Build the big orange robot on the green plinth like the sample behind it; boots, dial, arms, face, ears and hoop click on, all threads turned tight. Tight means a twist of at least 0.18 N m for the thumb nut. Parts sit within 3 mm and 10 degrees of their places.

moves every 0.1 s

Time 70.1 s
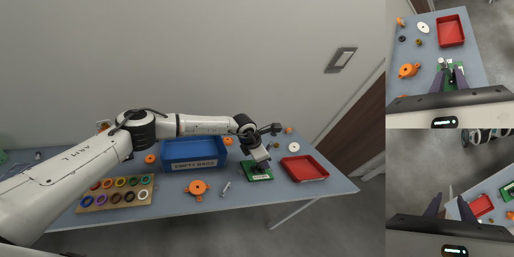C540 R647590286500600500418500558049e635531213 L577617333557582506511500401028e466551311 E513540

L500449500
L499440500
L499436500
L486446499500500502500
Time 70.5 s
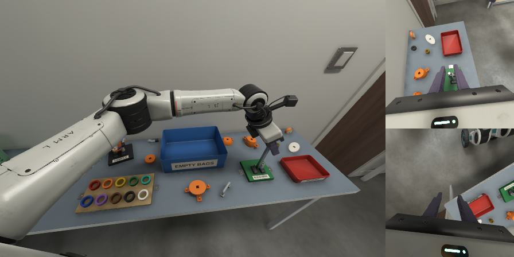C540 R647590286500600500418500558049e635531213 L577592333557582506511500401028e465538312 E513540

L463466498499499506500
L444486498498497509500e460477507
L435500497498497510500e454483506
L432509496498497510500
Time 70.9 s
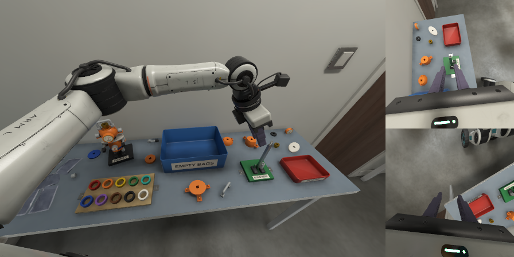C540 R647590286500600500418500558049e636531213 L556583332548588507514500401028e450528315 E513540

L431511496498498510500
L431511497498498511500
L431511497498497511500
L431511496497497511500
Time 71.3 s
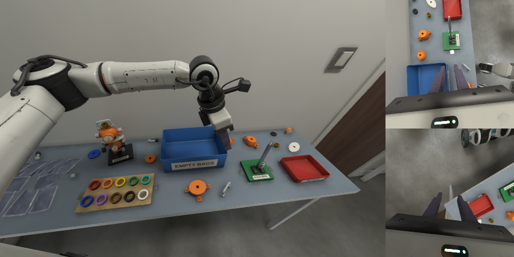C540 R647590286500600500418500558049e635531213 L526587330534594507518501402028e429527314 E513540

L431510496497497511500
L431510496497497511500
L431510496497497511500e459498485
L430510496497497511472e460497482
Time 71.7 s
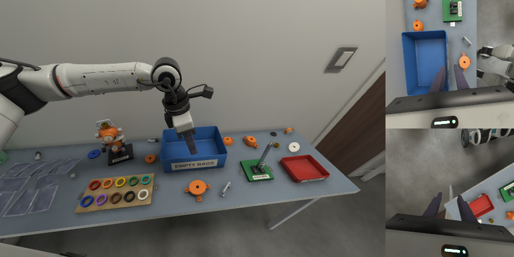C540 R647590286500600500418500558049e635531213 L497591328520598505523500403028e410526309 E513540

L430510496497497511500
L431510495497497511500
L431509496497497511500
L430509496497497511500
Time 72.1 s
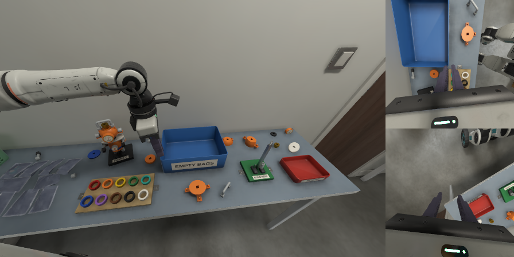C540 R647590286500600500418500558049e635531213 L467594326505600502527500404001e393528299 E513540

L430510495496497511500
L431509495496497511500
L431509496497497511500e473506471
L431509495497498511500e476506471
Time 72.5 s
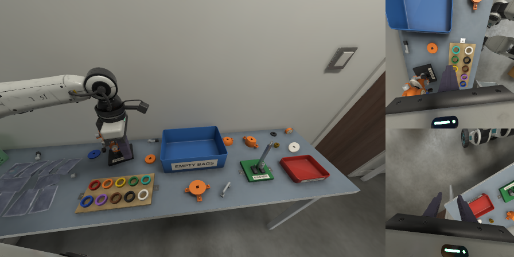C540 R647590286500600500418500558049e635531213 L437598324490599497531500405000e380531287 E513540

L431508495496497510500e479509472
L431508495496497510500e482511473
L431509496496497511500e484509473
L431508495496497511500
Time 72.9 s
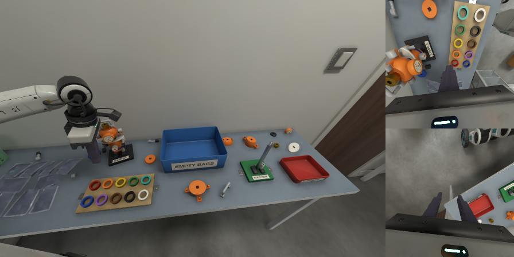C540 R647590286500600500418500558049e636531213 L408601322476597491535500406000e372535274 E513540

L431507495496497510500
L431507495496497510500
L431507496496497511500
L431507496496498511500
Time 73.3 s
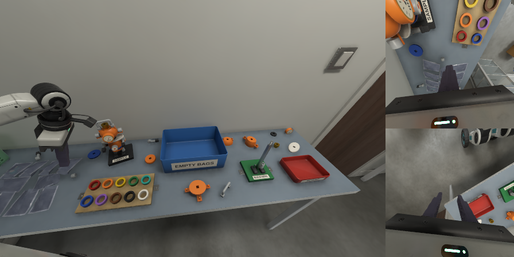C540 R647590286500600500418500558049e636531213 L378603320464592484540499408000e368539265 E513540

L431507495496498510500
L431507495496497510500
L431507496496497511500
L432507496496498511500
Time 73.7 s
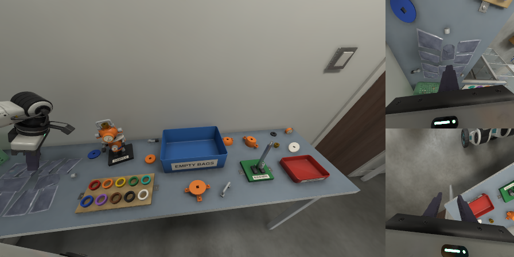C540 R647590286500600500418500558049e635531213 L349606318452584476544499410000e366540261 E513540

L432506495496498510500
L433506495496498510500
L435506496496498510500
L443505497497499509500
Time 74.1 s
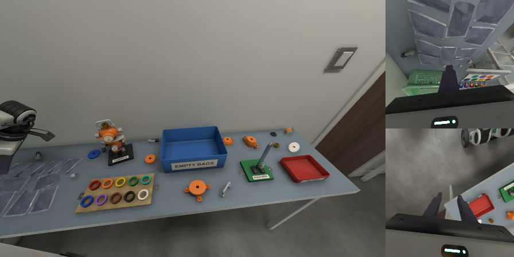C540 R647590286500600500418500558049e635531213 L321609315443576468548499412000e367541264 E513540

L456503498497499507500
L473502500e504498511
L488501501e501498505
Le499499501
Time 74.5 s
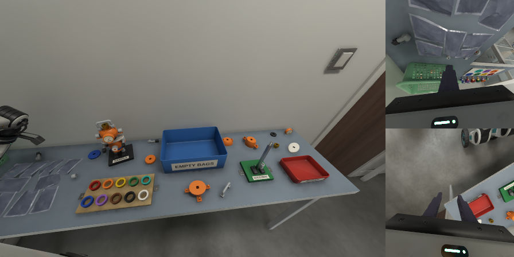C540 R647591287500600500418500558049e636531213 L308611314439571465549499413000e369541269 E513540

L499500500500501501500
hold
hold
L495507498
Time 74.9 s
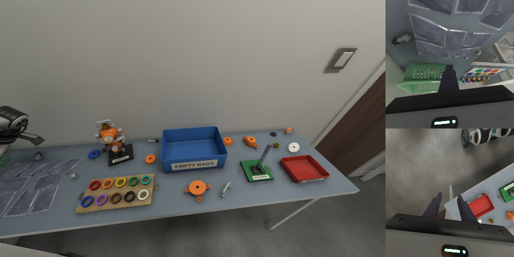C540 R647590286500600500418500558049e635531213 L308610314438571466549500413000e369541268 E513540

L490514495
L487518493
L485519493
L485519493
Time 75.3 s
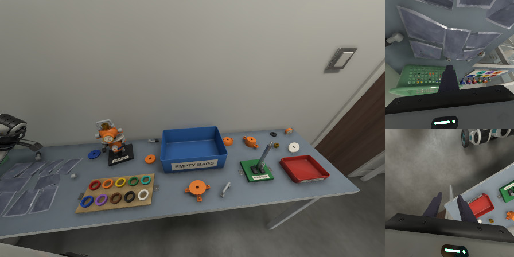C540 R647590286500600500418500558049e635531213 L302617311438571465549500413000e370542270 E513540

L487518493
L492516495
L496513499
L496507500
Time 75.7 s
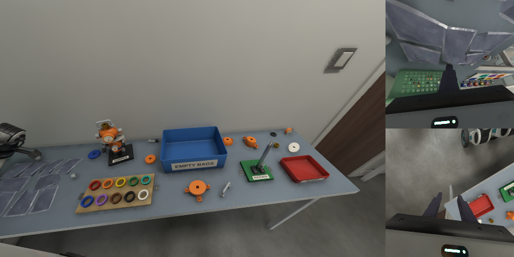C540 R647590286500600500418500558049e635531213 L298624309438570465549500413000e371544272 E513540

L494504500
L489504499
L486504499
L485504498500501500500
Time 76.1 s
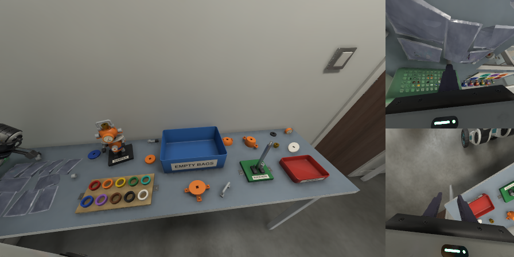C540 R647591287500600500418500558049e635531213 L294624309438570465549500413000e372546274 E513540

L485504499
L486504499
L490502500
L497494502
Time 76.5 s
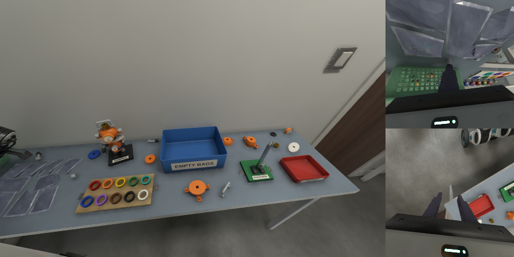C540 R647591286500600500418500558049e635531213 L289624308438570466548500412000e373548277 E513540

L504484504
L513475506
L518473509
L517477510
